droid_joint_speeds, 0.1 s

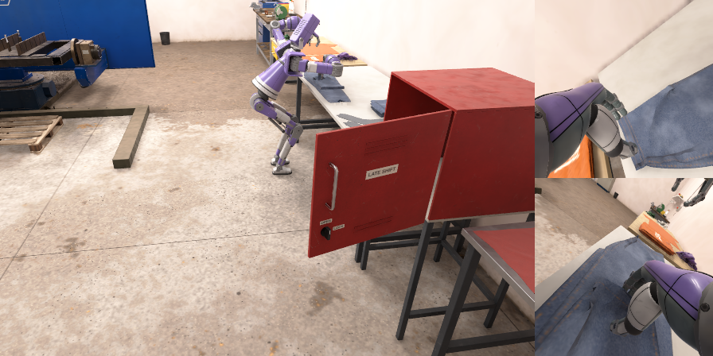R joints 121 26 -85 120 84 -54 5, 380 103 841, -1 8 -100, 0 100 8, 51, tips 15 14 124, 21 80 126, 4 80 126, -13 81 122. L joints 67 132 -20 107 129 -63 0, 386 438 1052, -10 0 -99, -99 0 10, 52, tips 14 -13 124, 21 -80 126, 4 -80 125, -13 -80 122. Torso joints 261. Base. Camera -580 -3186 1742, 13 86 -50, 99 -14 0

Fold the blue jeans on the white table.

[-0.09, -0.06, 0.07, -0.29, 0.15, 0.10, -0.31, 0.44, 0.000, 0.000, 0.000, 0.000, 0.000, 0.000, 0.000, 0.000, 0.000, 0.000, 0.000, 0.000, 0.00, 0.00, -0.01, -0.01, 0.00, 0.00, -0.01, 0.45, 0.000, 0.000, 0.000, 0.000, 0.000, 0.000, 0.000, 0.000, 0.000, 0.000, 0.000, 0.000, 0.000, 0.000, 0.000, 0.00]
